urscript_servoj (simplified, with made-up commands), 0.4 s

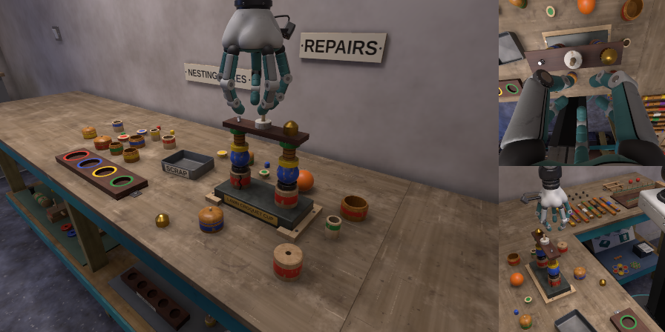R joints 2 19 109 0 52 135, 556 -16 263, 0 0 -100, -73 -68 0, 50, tips 0 -33 146, 31 -10 146, 19 27 146, -20 26 147, -31 -10 146. Torso joints 786. Base. Camera 232 -396 387, 57 69 -45, 77 -64 -1
servoj([0.0356, 0.3363, 1.8985, 0.0048, 0.9092, 2.3513])
rq_move(175)
set_thumb([0.000, -0.033, 0.146])
set_index([0.031, -0.010, 0.146])
set_middle([0.019, 0.027, 0.146])
set_ring([-0.020, 0.026, 0.147])
set_little([-0.031, -0.010, 0.146])
set_torso([0.786])
set_base([0.000, 0.000, 0.0000])

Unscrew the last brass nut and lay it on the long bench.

servoj([0.1017, 0.4693, 1.6816, 0.0048, 0.9901, 2.8167])
set_index([0.031, -0.011, 0.146])
set_ring([-0.020, 0.026, 0.146])
set_little([-0.031, -0.011, 0.146])
